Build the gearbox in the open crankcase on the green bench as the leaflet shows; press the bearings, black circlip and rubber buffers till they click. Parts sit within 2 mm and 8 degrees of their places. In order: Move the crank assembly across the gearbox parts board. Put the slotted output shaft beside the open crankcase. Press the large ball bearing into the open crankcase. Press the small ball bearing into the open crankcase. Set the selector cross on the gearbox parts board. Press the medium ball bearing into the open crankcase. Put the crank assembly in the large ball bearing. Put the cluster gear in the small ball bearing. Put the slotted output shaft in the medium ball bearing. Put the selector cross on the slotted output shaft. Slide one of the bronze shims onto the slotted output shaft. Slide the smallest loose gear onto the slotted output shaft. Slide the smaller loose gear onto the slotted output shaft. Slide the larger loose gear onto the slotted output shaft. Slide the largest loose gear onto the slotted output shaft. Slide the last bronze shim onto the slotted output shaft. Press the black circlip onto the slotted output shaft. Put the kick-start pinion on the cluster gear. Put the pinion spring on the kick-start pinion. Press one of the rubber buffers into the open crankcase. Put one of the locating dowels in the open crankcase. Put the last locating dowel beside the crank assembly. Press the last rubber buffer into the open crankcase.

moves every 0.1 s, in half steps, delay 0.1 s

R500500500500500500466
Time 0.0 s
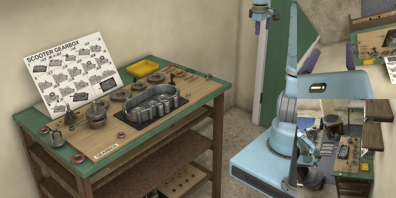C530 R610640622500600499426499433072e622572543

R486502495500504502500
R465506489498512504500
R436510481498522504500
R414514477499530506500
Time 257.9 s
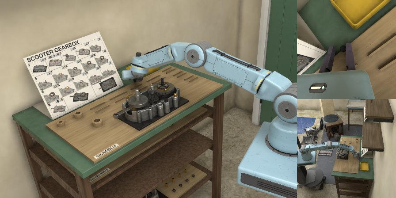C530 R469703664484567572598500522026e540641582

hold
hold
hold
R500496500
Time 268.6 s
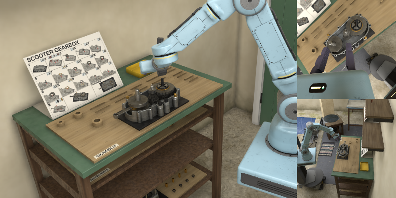C530 R497653576485567573598498522045e572573529

hold
hold
hold
hold
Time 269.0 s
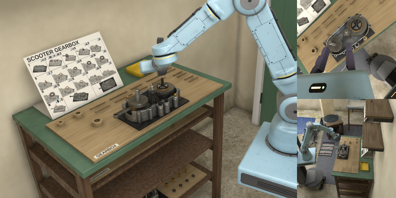C530 R497653576485567573598498522045e571573529

hold
hold
hold
hold
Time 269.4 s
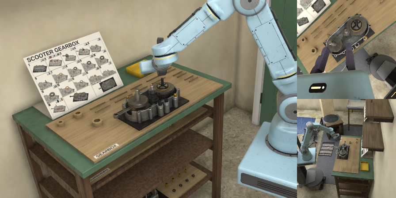C530 R497653576485567573598498522045e571573529

done
